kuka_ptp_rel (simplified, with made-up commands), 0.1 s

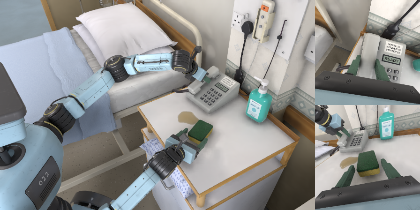R joints 74 -22 -59 46 -106 31 -21, 541 335 36, 33 91 -26, 94 -34 -1, 77. L joints 115 69 -100 75 59 -83 -122, 520 643 82, 39 54 -74, 82 -57 1, 40. Torso joints 107. Camera 643 -300 812, -26 68 -69, 95 30 -6

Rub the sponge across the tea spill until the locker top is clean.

R: PTP_REL {A1 -0.01, A2 0.02, A3 0.02, A4 0.00, A5 0.04, A6 0.01, A7 -0.05}
L: GRIP(34.0)
